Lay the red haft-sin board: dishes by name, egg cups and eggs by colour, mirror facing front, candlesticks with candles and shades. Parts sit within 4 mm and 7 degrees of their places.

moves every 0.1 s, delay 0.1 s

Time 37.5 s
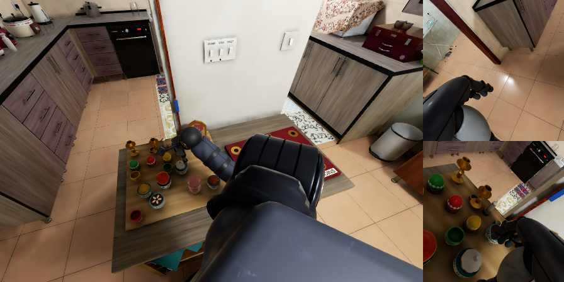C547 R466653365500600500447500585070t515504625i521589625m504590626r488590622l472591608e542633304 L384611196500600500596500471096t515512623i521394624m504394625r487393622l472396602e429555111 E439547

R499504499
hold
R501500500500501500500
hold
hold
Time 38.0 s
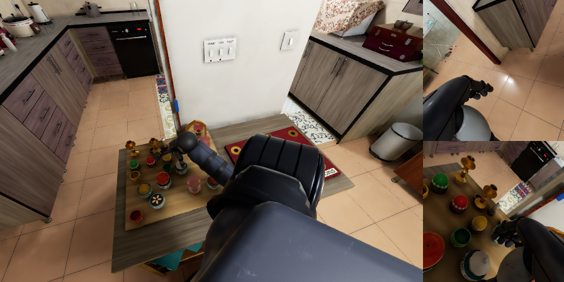C547 R464656364500600500448500585070t515504625i521589625m504590626r488590622l472591608e540634302 L383610196500600500596500471096t515512623i521394624m504394625r487393622l472396602e428555110 E439547

R501510500
R501521500
R500530499
R500534500
R500530500
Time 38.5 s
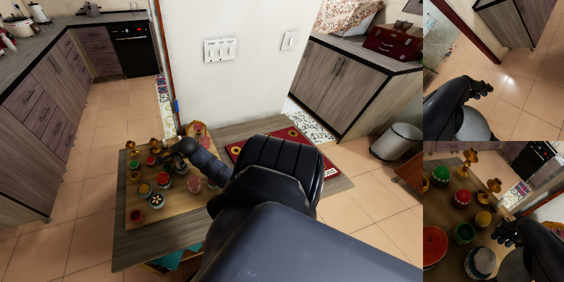C547 R464664364500600500448500585070t515504625i521589625m504590626r488590622l472591608e541635299 L383610196500600500596500471096t515512623i521394624m504394625r487393622l472396602e428555110 E439547

R500521500
R500511500
hold
hold
hold
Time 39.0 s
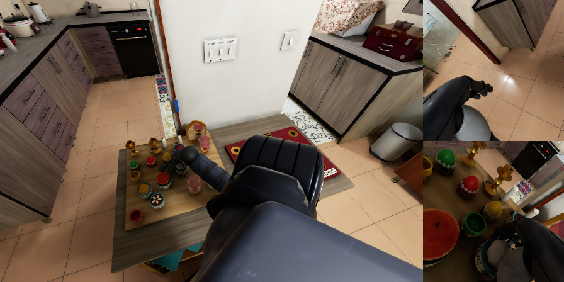C547 R464674364500600500448500585070t515504625i521589625m504590626r488590622l472591608e542635297 L383610196500600500596500471096t515512623i521394624m504394625r487393622l472396602e428555111 E439547

hold
Rt500503500i500496500m500496500r500496500l500496501
Rt500511500i500488500m500488500r500488500l500488501
Rt500511500i500488500l500488500
Rt500510500i500495500m500495500r500494500l500497499
Rt500499500r500495500l500497500
Rt500506499i500497499m501498499
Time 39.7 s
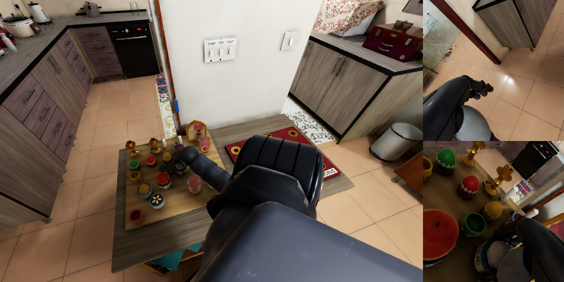C547 R464674364500600500448500585053t515512625i521580626m503580626r488579622l472579609e542635297 L384610196500600500596500471096t515512623i521394624m504394625r487393622l472396602e428555110 E439547

Rt501512498i500493499m501495498
Rt501517498i499491499m500495499
R500498500m500495499
R501488500t500517498i499489499m500492499r500497500l500497500
R502476501
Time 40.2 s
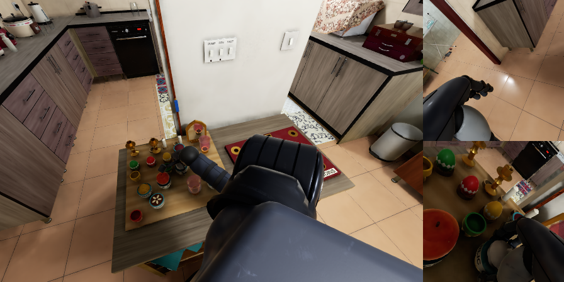C547 R464674364500600500448500585052t516514624i521580625m504581625r488576622l472577610e542635297 L384610196500600500596500471096t515512623i521394624m504394625r487393622l472396602e428555110 E439547

R511466507500499500500
R522461514
R532464520500499500500
R538470523500498500500
R542475523500498500500
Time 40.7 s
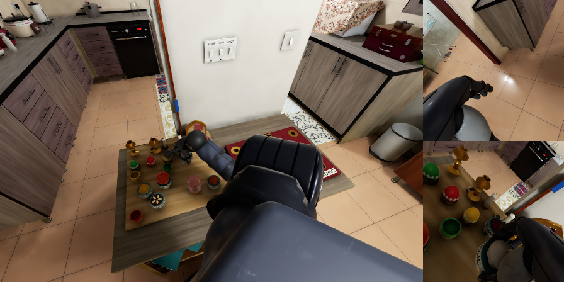C547 R473656370500600500447500585051t515513624i521579625m504580625r488573622l472575610e548632303 L384610196500600500596500471096t515512623i521394624m504394625r487393622l472396602e429555111 E439547

R545480521500498500500
R547483519
R549486517500498500500
R551490514
R552492511500498499500
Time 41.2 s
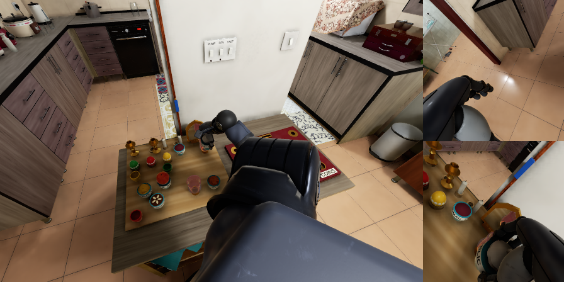C547 R498646381499600500444500583051t515513624i521579625m504580625r488573622l472575610e564623306 L384610196500600500596500471096t515512623i521394624m504394625r487393622l472396602e429555110 E439547

R553495506500498499500
R554497502500498500500
R554500497500498500500
R553502493500498500500
R552505489500498500500
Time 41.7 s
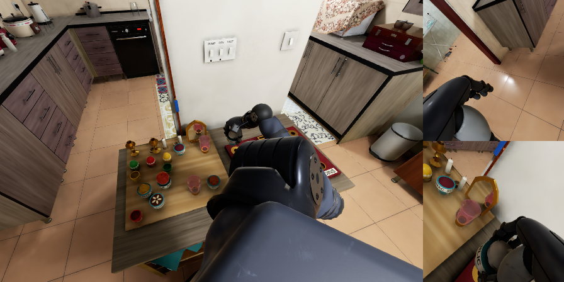C547 R528643384500600500440500580051t515513624i521579625m504580625r488573622l472575610e578616297 L383610196500600500596500471096t515512623i521394624m504394625r487393622l472396602e428555110 E439547

R551508484500498499500
R549510480500498499500
R546512477500498500500
R544514474500498500500e503495469
R543515472e501496469
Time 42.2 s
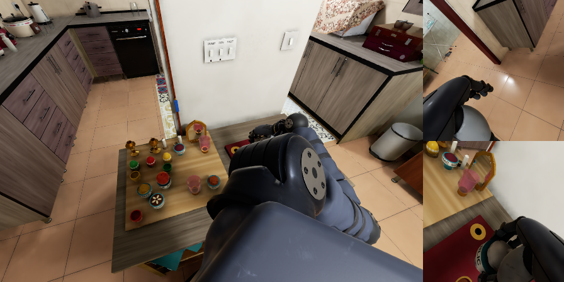C547 R555648374500600500437499578051t515513624i521579625m504580625r488573622l472575610e585611280 L383610196500600500596500471096t515512623i521394624m504394625r487393622l472396602e428555110 E439547

R541517470499498500500e500495470
R539520469499498500500
R535523468500498499500
R531524470
R522523478500499500500
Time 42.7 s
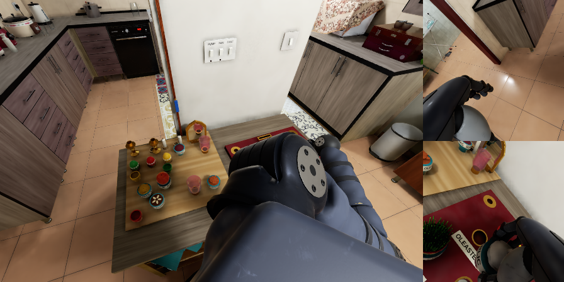C547 R578659358500600500434500575051t515513624i521579625m504580625r488573622l472575610e584609264 L383611196500600500596500471096t515512623i521394624m504394625r487393622l472396602e428555110 E439547

R513520487
R505512494
hold
hold
hold
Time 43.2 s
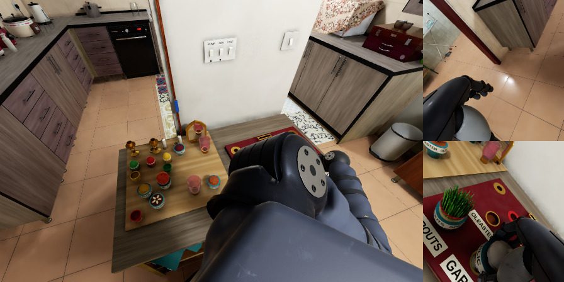C547 R584667351500600500434500575051t515513624i521579625m504580625r488573622l472575610e582610259 L383611196500600500596500471096t515512623i521394624m504394625r487393622l472396602e428555110 E439547

hold
R500503501
R499507501
R499509500
R500509500
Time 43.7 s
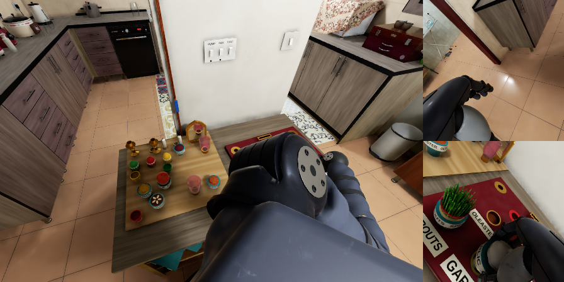C547 R584669351500600500434500575051t515513624i521579625m504580625r488573622l472575610e582610260 L383611196500600500596500471096t515512623i521394624m504394625r487393622l472396602e428555110 E439547

R500508500
R500507500
R500504500
hold
hold
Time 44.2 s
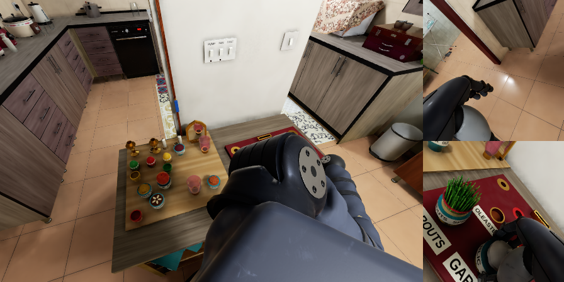C547 R584673351500600500434500575051t515513624i521579625m504580625r488573622l472575610e581612261 L383611196500600500596500471096t515512623i521394624m504394625r487393622l472396602e428555110 E439547

Rt500513498i500492499m500495499
Rt500504500i500497500m500498500
Rt500499500i500501500m500501500r500501500l500501500
Rt500498500i500502500m500502500r500503500l500503500
Rt500497500i500504500m500504500r500504500l500504500
Rt500496500i500504500m500504500r500505500l500505500
Rt500493500i500508500m500507500r500513500l500514499
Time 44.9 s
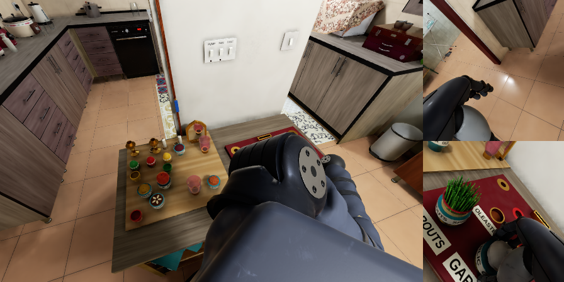C547 R584673351500600500434500575058t515510624i521582625m503583626r488576622l472578610e581612261 L383611196500600500596500471096t515512623i521394624m504394625r487393622l472396602e428555111 E439547

Rr500513500
hold
Rt500499500
R500498500
R500488500
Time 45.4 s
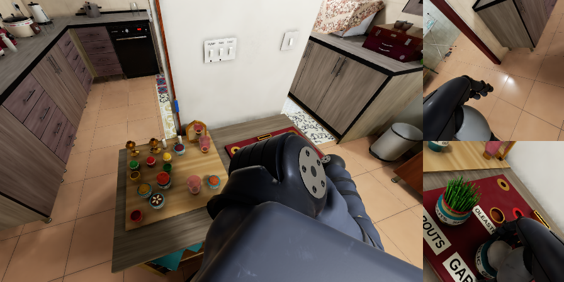C547 R584673351500600500434500575070t515504624i521589625m503589626r488590622l472591609e581612261 L383611196500600500596500471096t515512623i521394624m504394625r487393622l472396602e428555111 E439547

R497476500
R487466502500498500500
R475462505500496500500
R463468508500495500500
R454477509499494500500
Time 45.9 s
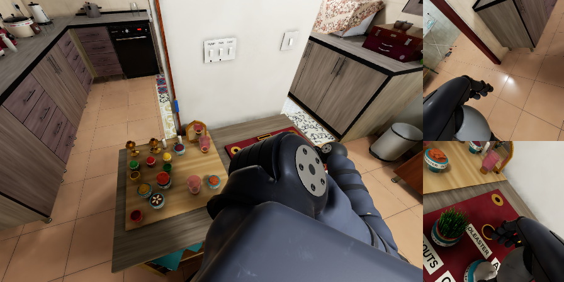C547 R576657353500600501431500572070t515504624i521589625m503589626r488590622l472591609e584607259 L383611196500600500596500471096t515512623i521394624m504394625r487393622l472396602e428555111 E439547

R450484509499494500500
R448489508500494501500e497510514
R447493506500493501500e494513516
R447495505500493500500
R447496504500493500500
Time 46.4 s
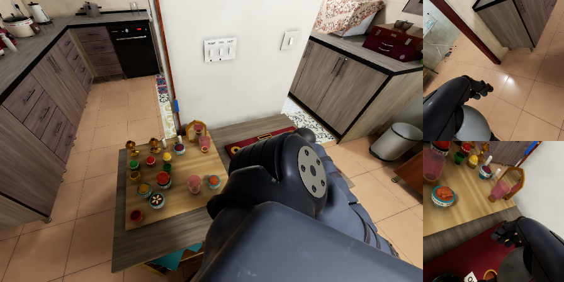C547 R548650357500600500422500563070t515504624i521589625m503589626r488590622l472591609e584610266 L383610196500600500596500471096t515512623i521394624m504394625r487393622l472396602e428555111 E439547

R447497503500493501500
R447497502500493501500
R446497500500493500500
R446497499500493500500e484516526
R447497497500493501500e481516527
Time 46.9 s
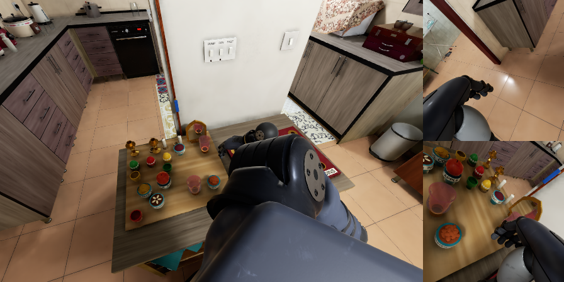C547 R518648357501600500415501552070t515504624i521589625m503589626r488590622l472591609e580616280 L383610196500600500596500471096t515512623i521394624m504394625r487393622l472396602e428555110 E439547

R447497496500493501500
R447497495500493500500
R447496494501494500500
R447497492501494501500
R447498491500493501500
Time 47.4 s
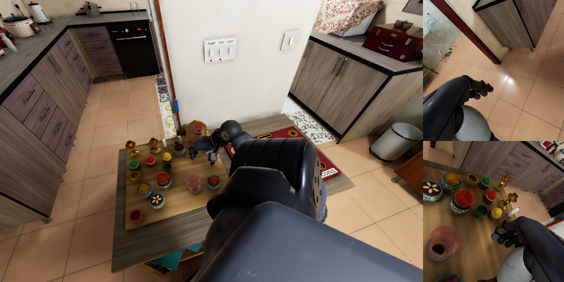C547 R488646355501600500409500541070t515504624i521589625m503589626r488590622l472591609e568624296 L383610196500600500596500471096t515512623i521394624m504394625r487393622l472396602e428555110 E439547

R448499490499493500500e465511524
R448501488500493500500
R448504487500493501500
R451509487500494501500
R456514487500494501500
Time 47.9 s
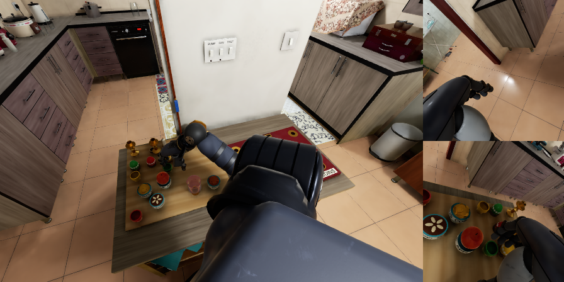C547 R459648348501600500404501528070t515504624i521589625m503589626r488590622l472591609e549629309 L384611196500600500596500471096t515512623i521394624m504394625r487393622l472396602e429555110 E439547

R470519490500496501500
R484519495500498501500
R495512498
R499504499
hold
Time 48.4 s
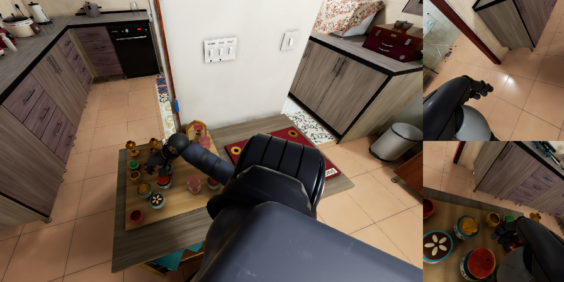C547 R448656345500600500403500523070t515504624i521589625m503589626r488590622l472591609e540632309 L384611196500600500596500471096t515512623i521394624m504394625r487393622l472396602e428555111 E439547

R500500500500500500500
R500501500
R501509500
R501519500
R500530500
R500536500
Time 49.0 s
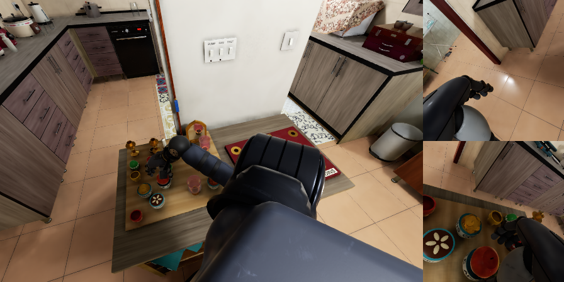C547 R448660345500600500403500523070t515504624i521589625m503589626r488590622l472591609e540632308 L383611196500600500596500471096t515512623i521394624m504394625r487393622l472396602e428555111 E439547

R500531500e500504489
R500521500
R501510500
hold
hold
